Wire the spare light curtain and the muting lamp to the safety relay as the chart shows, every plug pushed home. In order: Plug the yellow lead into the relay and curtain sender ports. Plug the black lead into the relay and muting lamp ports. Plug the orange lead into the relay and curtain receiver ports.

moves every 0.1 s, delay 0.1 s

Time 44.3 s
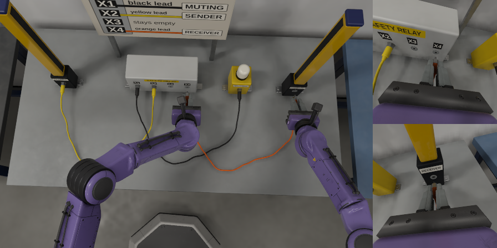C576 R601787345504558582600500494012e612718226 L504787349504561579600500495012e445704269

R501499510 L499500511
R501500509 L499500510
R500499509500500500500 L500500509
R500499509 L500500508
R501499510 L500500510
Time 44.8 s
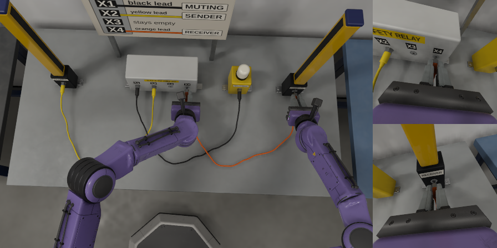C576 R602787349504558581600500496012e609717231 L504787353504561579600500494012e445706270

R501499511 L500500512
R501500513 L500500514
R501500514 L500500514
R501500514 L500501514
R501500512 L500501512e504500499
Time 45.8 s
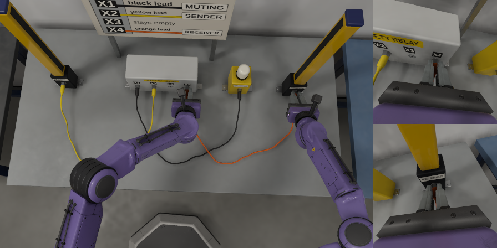C576 R602787351504559581600500496012e608716233 L504787355504562579600500495012e446706270

hold
R500499498 L499499498
R500499499 L499499499
R500499500 L499499500
hold
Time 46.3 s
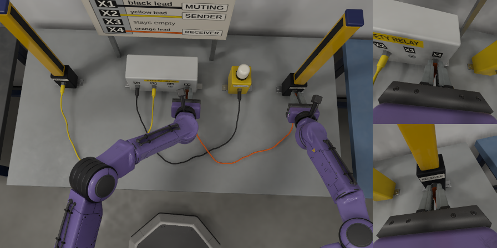C576 R602787351504558581600500496012e609717232 L504787355505561579600500494012e446706270

hold
hold
hold
R500499499500500500526 L499499499500500500526
hold
R500499499
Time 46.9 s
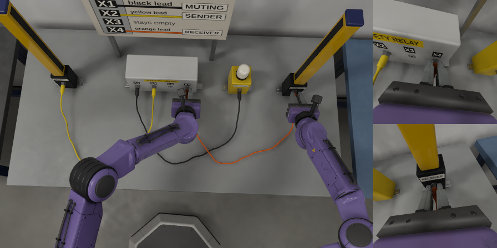C576 R602787351504558581600500496030e608716232 L504787355504561579600500494021e446706270

hold
hold
hold
R499490490 L500490490
R499479480 L499479480
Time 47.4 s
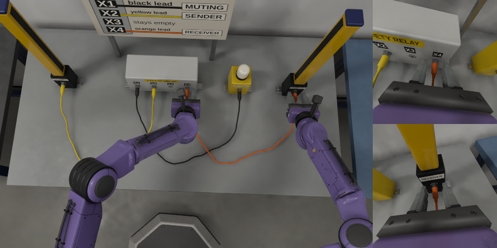C576 R602787350504558581600500496038e609716232 L504787355504562579600500494038e446705270

R499465467 L499466468
R499458460 L499459460
R499454457 L499454456
R498454457500500500500 L499453457
R498456460 L498456460
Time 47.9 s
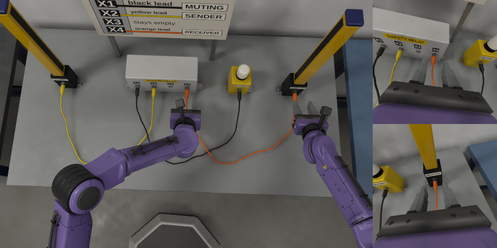C576 R602771336504558581600500495038e615711217 L503771340505561579600500494038e441692264

R497459463e515522452 L499460463e489466473
R497465470e513534462 L499466468
R498473476e510539472 L500472475
R499484485 L500483485
R500492494
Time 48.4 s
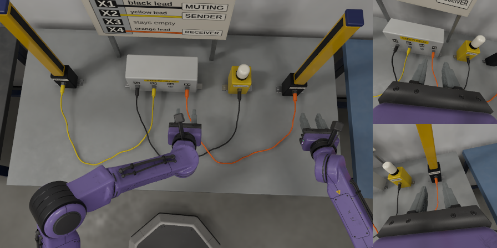C576 R601755322504558582600500496038e621720197 L503756326505561579600500494038e436678254

L499499499
hold
hold
R500500499
hold
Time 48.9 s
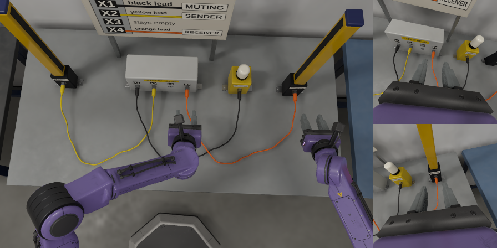C576 R600754321504558581600500496038e621723195 L503755325504561579600500494038e435676252

hold
hold
hold
hold
hold
hold
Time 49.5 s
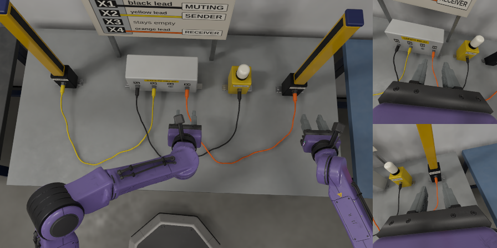C576 R600755321504558581600500496038e621723195 L503755325504561579600500494038e435676252

hold
hold
hold
hold
hold
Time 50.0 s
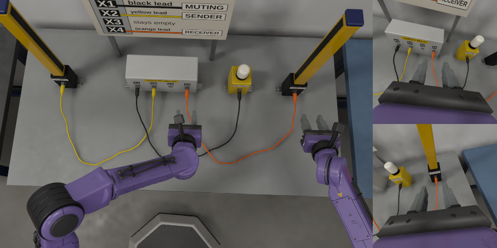C576 R600755321504558581600500496038e621723195 L503755325504561579600500494038e435676252

done
